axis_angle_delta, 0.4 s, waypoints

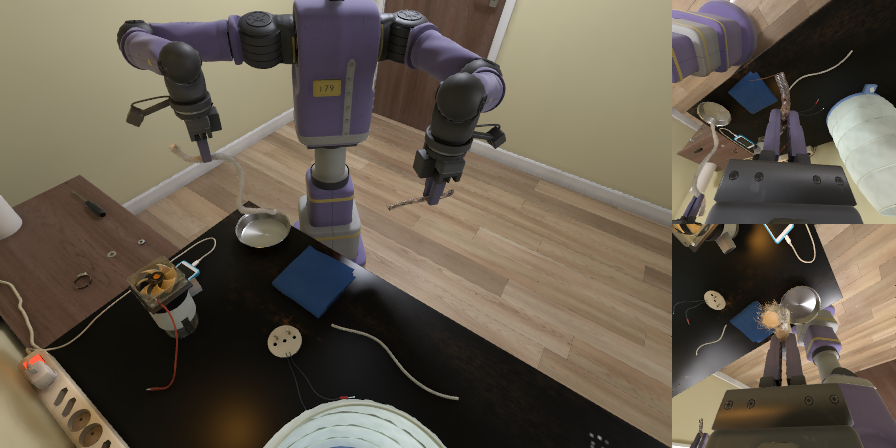R 247 -291 339, 0 0 -100, -96 -28 0, 5. L 437 111 356, 0 0 -100, 100 9 0, 8. Camera 870 -138 758, -68 13 -72, 15 99 3

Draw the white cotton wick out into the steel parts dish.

right position: -4.7 -1.8 -3.9; rotation: 0.03 0.00 1.00 3.8; gripper: 0.0
left position: 0.0 0.0 0.0; rotation: 0.37 -0.91 0.19 0.1; gripper: 0.0
